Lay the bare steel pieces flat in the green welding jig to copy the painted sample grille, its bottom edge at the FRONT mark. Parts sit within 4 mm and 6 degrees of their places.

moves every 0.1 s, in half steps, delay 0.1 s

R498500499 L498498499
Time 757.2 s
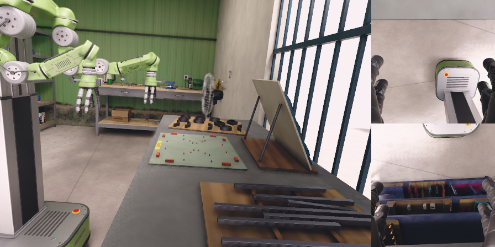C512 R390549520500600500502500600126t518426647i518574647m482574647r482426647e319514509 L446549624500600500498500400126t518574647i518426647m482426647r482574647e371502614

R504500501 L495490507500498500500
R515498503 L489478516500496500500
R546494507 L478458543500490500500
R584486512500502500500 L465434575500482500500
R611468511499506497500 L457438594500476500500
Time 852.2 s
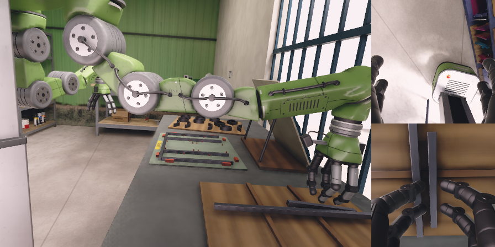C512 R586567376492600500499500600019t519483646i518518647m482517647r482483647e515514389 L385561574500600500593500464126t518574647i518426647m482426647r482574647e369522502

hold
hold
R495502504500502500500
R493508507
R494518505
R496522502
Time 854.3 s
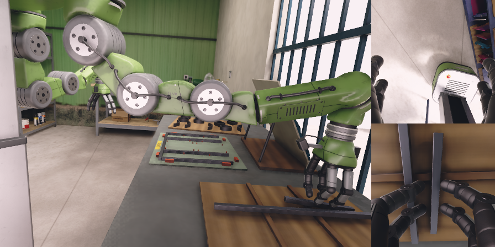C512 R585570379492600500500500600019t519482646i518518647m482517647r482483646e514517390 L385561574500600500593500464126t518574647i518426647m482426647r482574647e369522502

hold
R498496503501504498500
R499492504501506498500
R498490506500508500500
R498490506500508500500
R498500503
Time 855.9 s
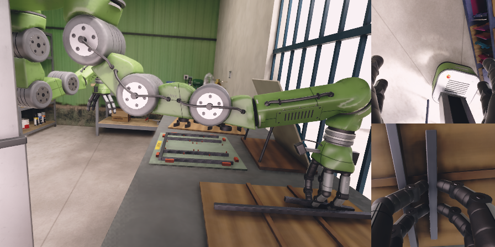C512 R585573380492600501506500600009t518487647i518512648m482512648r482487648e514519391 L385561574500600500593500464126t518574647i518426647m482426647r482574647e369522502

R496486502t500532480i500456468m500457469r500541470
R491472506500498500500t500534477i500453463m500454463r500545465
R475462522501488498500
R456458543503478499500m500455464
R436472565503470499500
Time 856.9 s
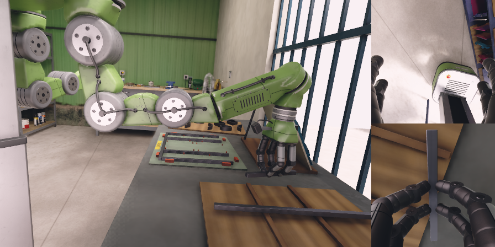C512 R562565406496600501463497593005t518490645i518511646m482510646r482489646e492525402 L385561574500600500593500464126t518574647i518426647m482426647r482574647e369522502

R425498599503456499500
R426498600503456499500e442496531 Le501502503
R428498601503454499500e452502527
R432498601503456499500e460508526
R436498604503456499500e469510527
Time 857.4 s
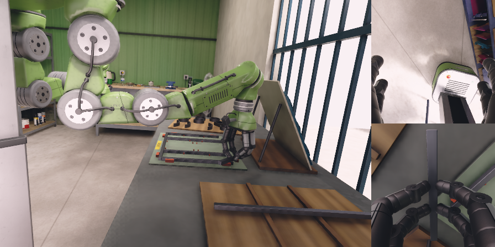C512 R542565434498600502428497570005t518490645i518511646m482510646r482489646e475527411 L385562574500600500593500464126t518574647i518426647m482426647r482574647e369522502

R439496606503456499500
R439498609503456499500
R442498608503456499500
R447498609504456498500
R448498610504456498500
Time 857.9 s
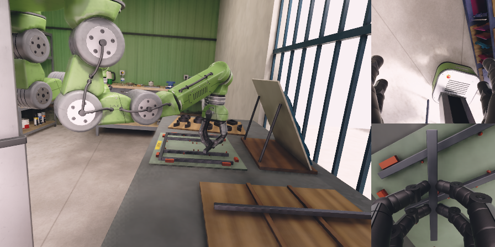C512 R526565463498600502406498535005t518490645i518511646m482510646r482489646e468528419 L385561574500600500593500464126t518574647i518426647m482426647r482574647e369522502

R450498607504458498500
R453500599504462498500
R465510575504470498500
R479520548501480498500e498508523
R490522522e496506509
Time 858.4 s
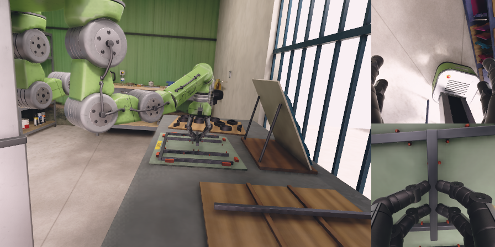C512 R515567489500600503400500502005t518490645i518511646m482510646r482489645e468529431 L385562574500600500593500464126t518574647i518426647m482426647r482574647e369522502

R497518505503498499500
hold
hold
hold
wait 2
R499498497
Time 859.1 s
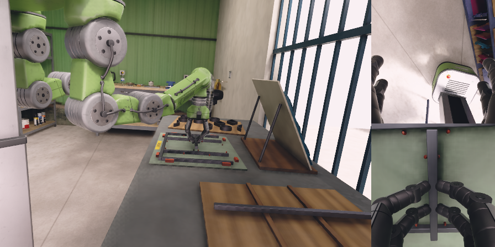C512 R514571491500600503400500500005t518490645i518511646m482510646r482490645e467531432 L384561574500600500593500464126t518574647i518426647m482426647r482574647e369522502

hold
hold
R499498497t500532480i500453463r500543467
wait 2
R499502497500498500500
R501506496
R501506496
R499506497
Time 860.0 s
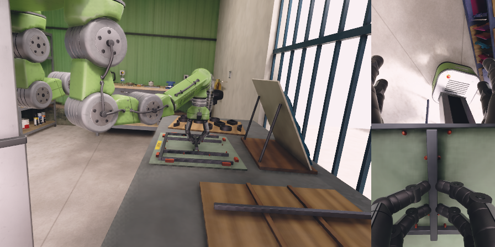C512 R515572490500600503400500499005t518490646i518511646m482510646r482489646e467532432 L384561574500600500593500464126t518574647i518426647m482426647r482574647e369522502

R499504494
R499502494
R499504494
R499508497497500501500
R500510500
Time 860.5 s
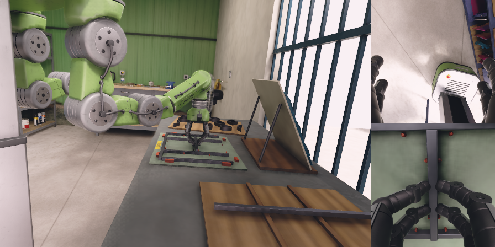C512 R515574490500600503400500499005t518490646i518511646m482510646r482489646e467533431 L384561574500600500593500464126t518574647i518426647m482426647r482574647e369522502

R498510499496500499500t500525485i500462474m500463475r500535477
R498506499t500509496i500485494m500486494r500514494
R500502500t500499500i500500501m500500501r500500501
Rt500499500i500501500m500501500r500499500
Rt500499500i500501500m500501500r500499500
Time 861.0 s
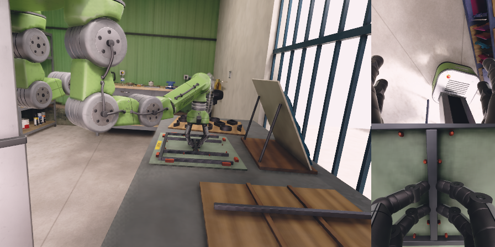C512 R514576490500600500400500499007t518488646i518511647m482511647r482488646e467533432 L384561574500600500593500464126t518574647i518426647m482426647r482574647e369522502

Rt500499499i500502499m500502499r500499499
Rt500497499i500503499m500503499r500498499
R499500497r500498499
Rt500499500
R499496497
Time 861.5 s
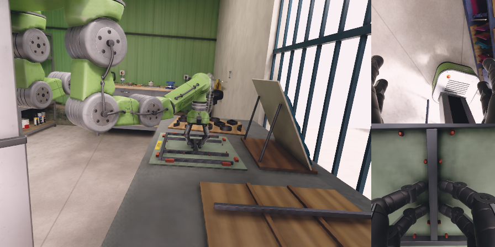C512 R515576490500600500400500499014t518484645i518515646m482515646r482485646e467533432 L385562574500600500593500464126t518574647i518426647m482426647r482574647e369522502

R499486497t500501500
R502472494t500500501i500502501m500501501r500499501
R512456479500508500500t500499501i500501500
R526446459500516500500t500498501i500502500m500502500r500498501
R543460430499528502500i500501500m500501500
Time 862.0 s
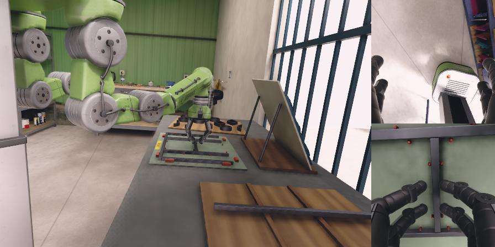C512 R517569487500600500400500503016t518485646i518517647m482517647r482484646e467530432 L384562574500600500593500464126t518574647i518426647m482426647r482574647e369522502

R558482406499538502500t500498500
R564494393500542500500
R566498390498544499500
R565500389497544501500
R561500387499544502500
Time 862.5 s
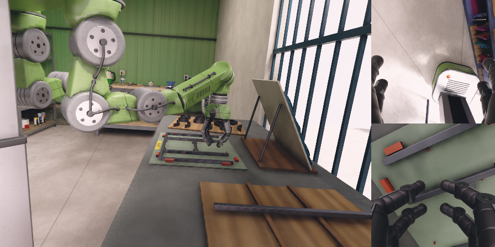C512 R533565461500600501408500539019t518482646i518517647m482517647r482483646e471527422 L385561574500600500593500464126t518574647i518426647m482426647r482574647e369522502

R557500386498544499500
R554500384498544499500
R552500383498544499500
R548498382498546499500
R543498381498544499500
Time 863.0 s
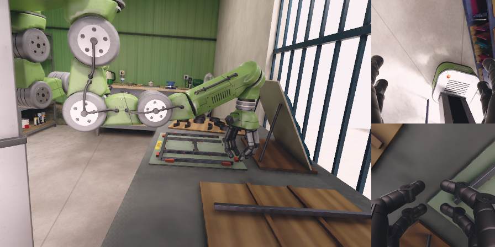C512 R548565429499600501432499573019t518482646i518517647m482517647r482483646e477528412 L385561574500600500593500464126t518574647i518426647m482426647r482574647e369522502

R540500379498544499500
R537500380498544499500e529492462
R534498377498544499500
R531498378498544499500
R530500380498544499500
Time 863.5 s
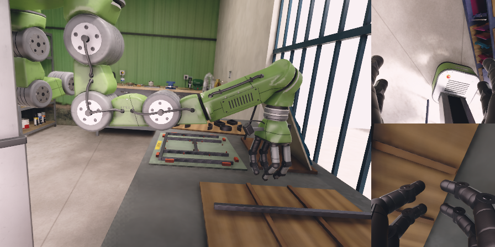C512 R559565396499600501469499595019t518482646i518517647m482517647r482483646e485526400 L385561574500600500593500464126t518574647i518426647m482426647r482574647e369522502

R526500385498540499500
R521504400498534499500
R513510436497524498500
R506512467497512498500
R501508488
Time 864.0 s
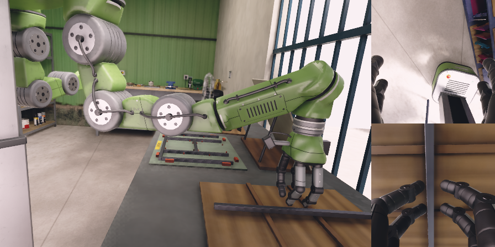C512 R565567370499600500499500600019t518482646i518517647m482517647r482483646e493526389 L385561574500600500593500464126t518574647i518426647m482426647r482574647e369522502

hold
hold
hold
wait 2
R497498501
R496498502
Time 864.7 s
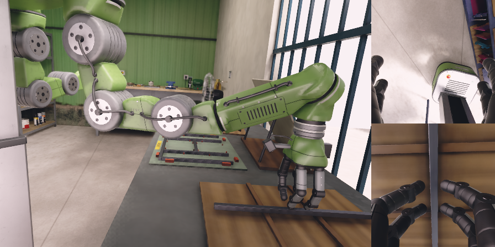C512 R565568370500600500500500600019t518482646i518517647m482517647r482483646e494528388 L385561574500600500593500464126t518574647i518426647m482426647r482574647e369522502

hold
hold
hold
R497506501501502498500
R497514501
